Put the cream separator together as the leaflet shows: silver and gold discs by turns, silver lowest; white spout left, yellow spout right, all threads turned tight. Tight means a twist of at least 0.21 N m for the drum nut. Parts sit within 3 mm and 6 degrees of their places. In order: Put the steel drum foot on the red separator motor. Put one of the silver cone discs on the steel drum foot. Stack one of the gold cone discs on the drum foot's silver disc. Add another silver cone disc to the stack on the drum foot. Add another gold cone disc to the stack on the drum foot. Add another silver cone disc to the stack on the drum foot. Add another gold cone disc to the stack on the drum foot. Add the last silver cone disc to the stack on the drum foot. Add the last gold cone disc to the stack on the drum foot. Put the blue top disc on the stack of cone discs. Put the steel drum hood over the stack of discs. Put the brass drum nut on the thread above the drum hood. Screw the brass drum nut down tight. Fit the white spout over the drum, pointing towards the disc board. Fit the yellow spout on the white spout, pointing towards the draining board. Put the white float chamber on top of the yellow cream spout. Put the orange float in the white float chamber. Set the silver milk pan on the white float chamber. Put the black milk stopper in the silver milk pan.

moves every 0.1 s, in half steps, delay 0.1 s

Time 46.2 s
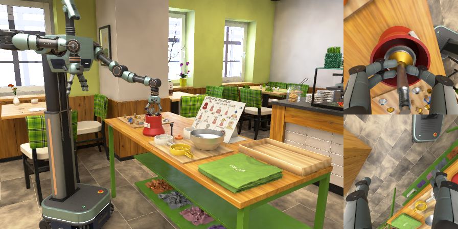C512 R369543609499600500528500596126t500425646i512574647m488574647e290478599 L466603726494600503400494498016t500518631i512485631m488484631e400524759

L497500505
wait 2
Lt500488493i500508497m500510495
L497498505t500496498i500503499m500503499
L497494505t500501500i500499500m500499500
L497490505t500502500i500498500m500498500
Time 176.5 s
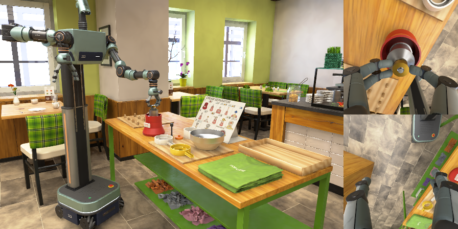C512 R345530634500600500553500585126t500425646i512574647m488574647e266465646 L466588726500600500459500409031t500524630i512477631m488477631e404526776

L499498502500394500500
L499498502500394500500
L499498504500398500500
L501498504500416500500
L499498504500440500500
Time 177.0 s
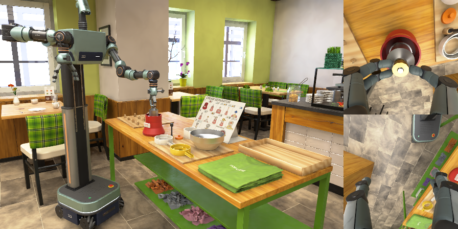C512 R345530634500600500553500585126t500425646i512574647m488574647e266465646 L466587726500600500541500409031t500525630i512477631m488477631e404526776

L499498502500470500500
L499498502500490500500
hold
hold
L499498502500504500500t500494500i500505500m500504500
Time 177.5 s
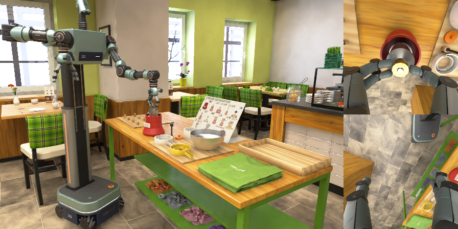C512 R345530634500600500553500585126t500425646i512574647m488574647e266465646 L466588726500600500558500419031t500525630i512477631m488477631e404526776

L499498502500510500500m500505500
L499498502500518500500t500499500i500505500m500505500
L497498503500530500500t500494496i500504497m500504497
L497498503500560500500t500487493i500509495m500509495
L499498502498588500500t500483489i500513492m500512493
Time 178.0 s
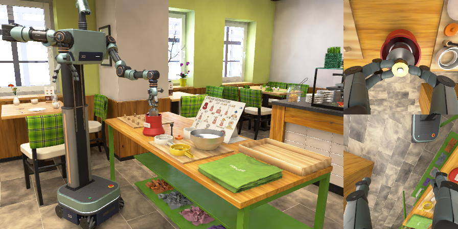C512 R345530634500600500553500585126t500425646i512574647m488574647e266465646 L466588725500600501536501407023t500521629i512480630m488480630e404526776

L499496502498604500500t500484491i500513493
L499496504498606500500t500483491i500514493m500513494
L499496504500608498500t500484491
L499496504498608499500i500513494m500512495
L499496502498608500500t500486492
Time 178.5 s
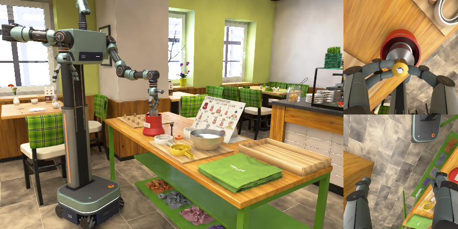C512 R345530634500600500553500585126t500425646i512574647m488574647e266465646 L465588725500600500445500416023t500520629i512480631m488480630e404526776

L499498502500608500500i500512494m500511495
L499498502500606500500
L499498502498606500500t500487493m500510495
L499498504499608502500t500488493i500511494
L499498504498610500500i500511495m500510496
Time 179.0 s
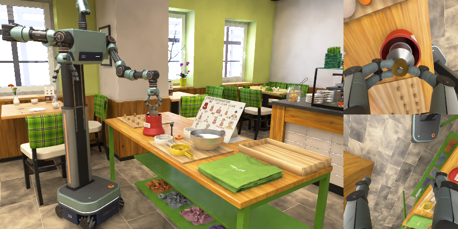C512 R345529634500600500553500585126t500425646i512574647m488574647e266465646 L465588726500600500400500498023t500520629i512480631m488480630e404526776

L499498502500608500500
L499498502500608500500
L499498502500606502500t500488494
L499498502500608502500m500509496
L499498502500606500500
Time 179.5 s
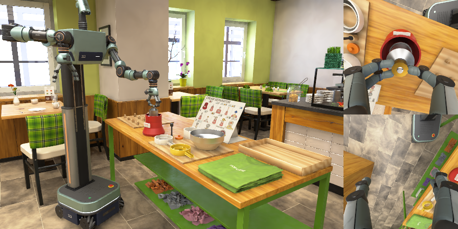C512 R345529634500600500553500585126t500425646i512574647m488574647e266465646 L466588726500600500441500581023t500520630i512480631m488480630e404526776

L499498502500610500500
L499498502500608500500
L499498502500606502500
L499498502500606502500
L499498502500474500500
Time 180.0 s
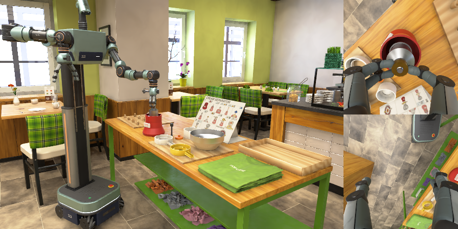C512 R345530634499600500553500585126t500425646i512574647m488574647e266465646 L466588726500600500532500595023t500520630i512479631m488481630e404526777

hold
hold
hold
hold
L497498505500496500500t500492496i500508497m500505498
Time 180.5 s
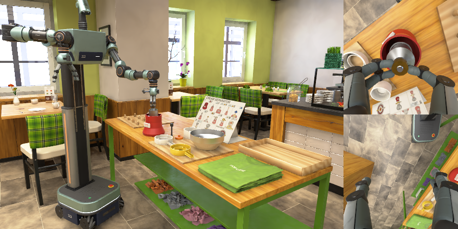C512 R345530634500600500553500585126t500425646i512574647m488574647e266465646 L466588726500600500504500600023t500520630i512479631m488481630e404526777

L497498503500490500500t500498499i500502499m500501499
L499498502500482500500t500501500i500499500m500499500
L499498502500474500500t500503500i500497500m500497500
L499498502500460498500t500503500i500497500m500496500
L499498502500450498500
